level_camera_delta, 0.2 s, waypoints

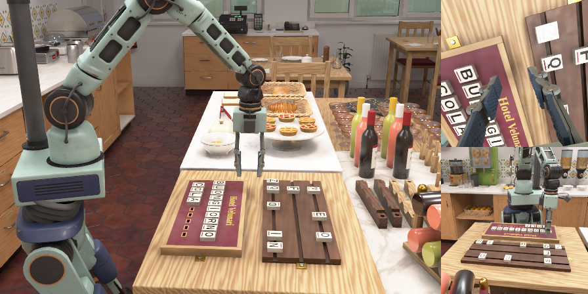R 79 551 1396, -1 100 -1, 100 1 -8, 47. Base. Camera 629, 0 33 95, 100 1 0

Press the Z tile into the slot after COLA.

R539503523500500499500 B500500500
